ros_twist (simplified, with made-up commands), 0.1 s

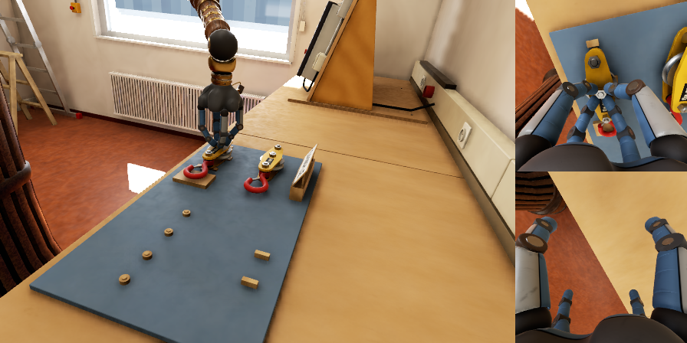R 353 -669 1252, 1 -1 -100, 17 -99 1, 195, tips 0 -110 179, 109 0 179, 0 109 179, -109 0 179. L 546 291 1031, -1 0 -100, 90 43 0, 19, tips 0 21 179, 20 -2 180, 0 -17 180, -17 0 179. Base. Camera 770 -603 1416, -9 88 -47, 99 15 8

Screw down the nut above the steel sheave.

right_twist: {linear: {x: -0.001, y: -0.004, z: -0.002}, angular: {x: 0.00, y: 0.00, z: 0.00}}
right_gripper: {position: 0.195}
right_thumb: {thumb_x: 0.000, thumb_y: 0.000, thumb_z: 0.000}
right_index: {index_x: 0.000, index_y: 0.000, index_z: 0.000}
right_middle: {middle_x: 0.000, middle_y: 0.000, middle_z: 0.000}
right_ring: {ring_x: 0.000, ring_y: 0.000, ring_z: 0.000}
left_twist: {linear: {x: 0.004, y: 0.000, z: -0.007}, angular: {x: 0.01, y: 0.00, z: -1.73}}
left_gripper: {position: 0.014}
left_thumb: {thumb_x: 0.000, thumb_y: -0.040, thumb_z: -0.019}
left_index: {index_x: -0.060, index_y: 0.005, index_z: -0.025}
left_middle: {middle_x: -0.001, middle_y: 0.050, middle_z: -0.020}
left_ring: {ring_x: -0.002, ring_y: 0.003, ring_z: -0.019}
cmd_vel: {linear: {x: 0.000, y: 0.000}, angular: {z: 0.00}}
